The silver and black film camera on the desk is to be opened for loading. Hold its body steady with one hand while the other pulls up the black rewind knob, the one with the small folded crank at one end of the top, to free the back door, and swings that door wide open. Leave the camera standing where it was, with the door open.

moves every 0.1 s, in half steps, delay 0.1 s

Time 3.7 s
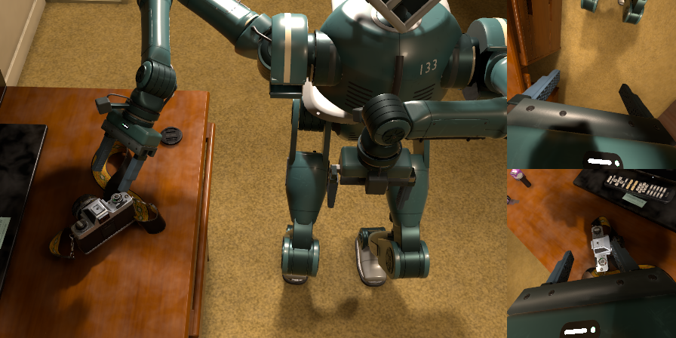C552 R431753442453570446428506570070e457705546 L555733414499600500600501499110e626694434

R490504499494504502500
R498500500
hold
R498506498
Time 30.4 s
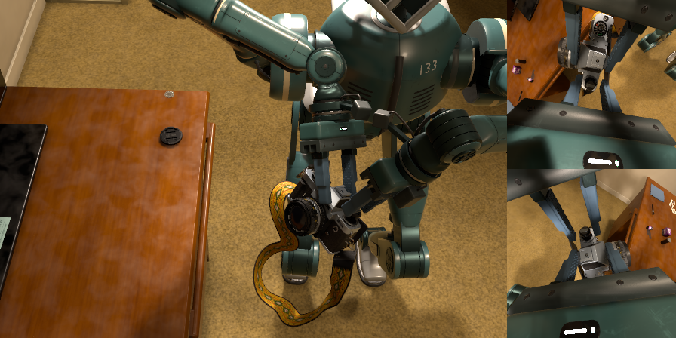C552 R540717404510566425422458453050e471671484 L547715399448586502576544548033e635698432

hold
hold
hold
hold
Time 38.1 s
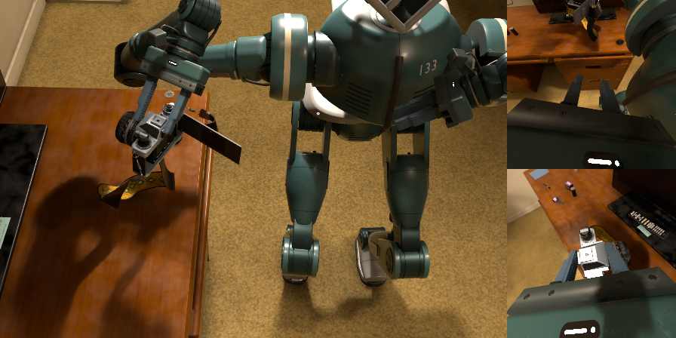C552 R457715444461564433412494546050e442738511 L572720454415553498514525596033e691710455

R468496546498518492500e507502548
R463496558495524490500e511502561
R460500568495528490500e516506571
R458514574495532488500e522522575
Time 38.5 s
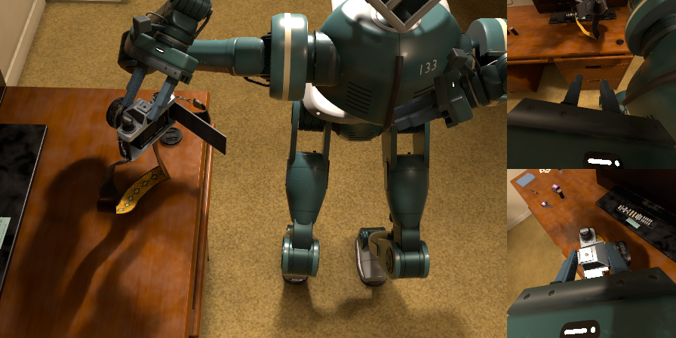C552 R450715453456565438418500558050e443738521 L572720454415553498514525596033e691709455

R458538564495530488500e532540574
R468572532498518492500
R476592495
R474596469e540552544
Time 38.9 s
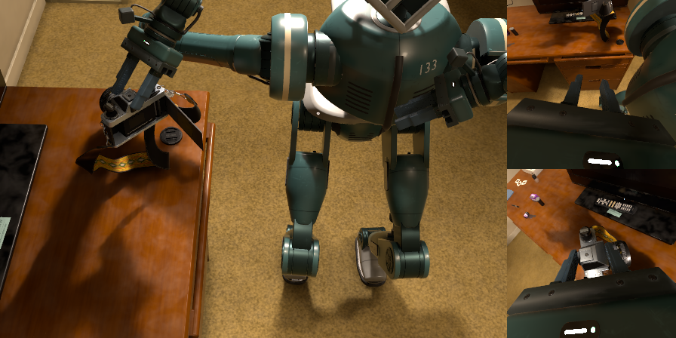C552 R441726465450567446432508573050e453749541 L572720454415553498514525596033e691709455

R463590454500500500500e527550515
R457584446e516546493
R455576440e507540482
R454572434500498500500e499522480
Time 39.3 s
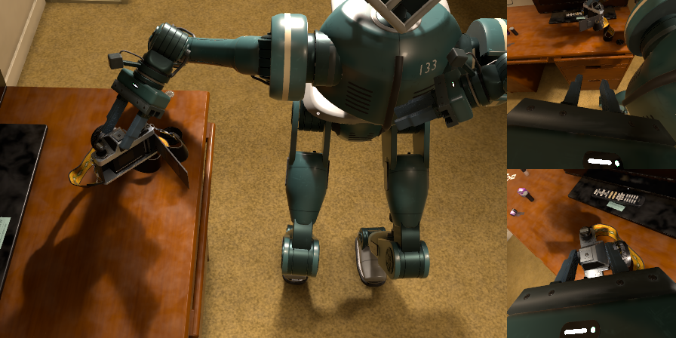C552 R432746456449567446432507573050e457759542 L572720454415553498514525596033e691709455

R456566428
R456560426
R462554430498500500500
R477548447
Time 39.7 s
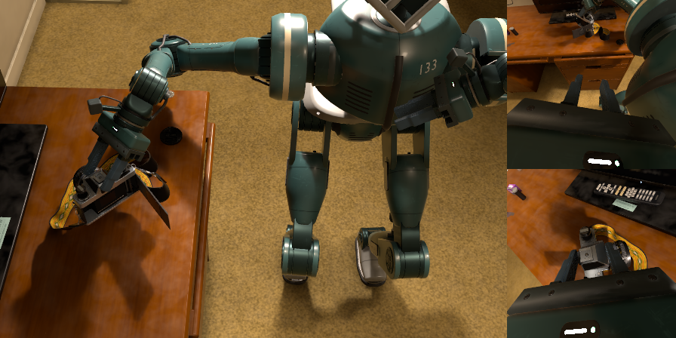C552 R424760444449567446432507573050e455759539 L572720454415553498514525596033e691709455

R494538468500498500500
R507526486500498500500
R512518495
R512514499
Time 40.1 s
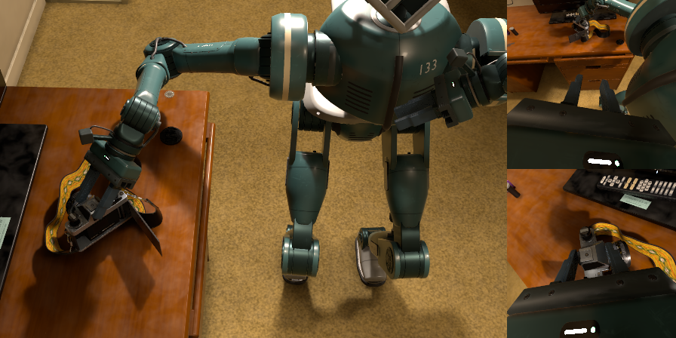C552 R421770436449567446432507573050e454758536 L572720454415553498514525596033e691709455

R508508502
hold
hold
hold
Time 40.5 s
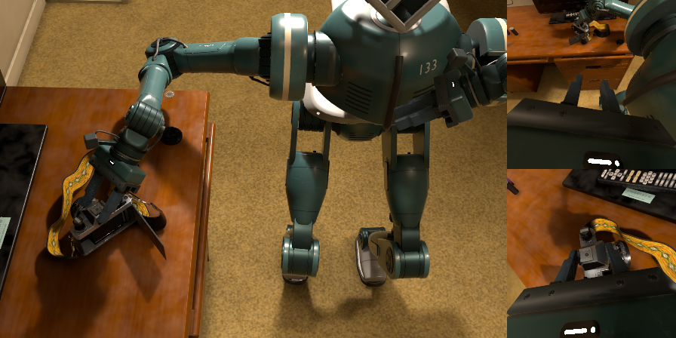C552 R422773437449567446432507573050e455758537 L572720454415553498514525596033e691709455

R502496500500500500500
hold
hold
R500498500502500498500
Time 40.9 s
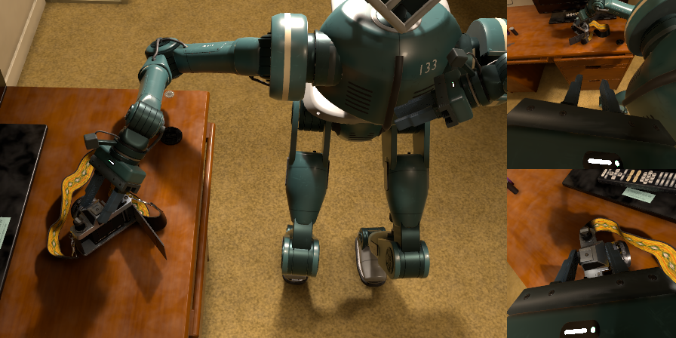C552 R422773437449567446432507573050e454758537 L572720454415553498514525596033e691709455

R500502500
R500500500502500498500
hold
hold
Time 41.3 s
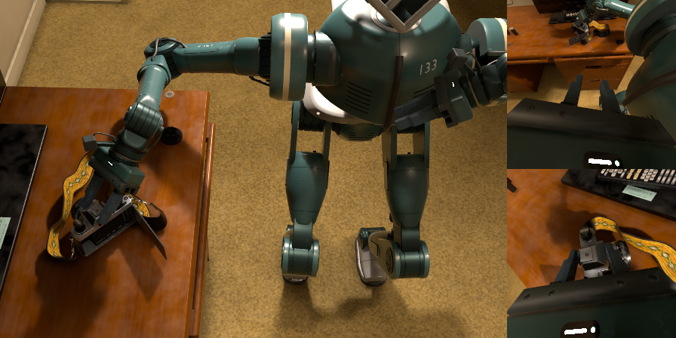C552 R422773436451569447432508573050e454758536 L572720454415553498514525596033e691709455

hold
hold
R500500500500500500520
hold
hold
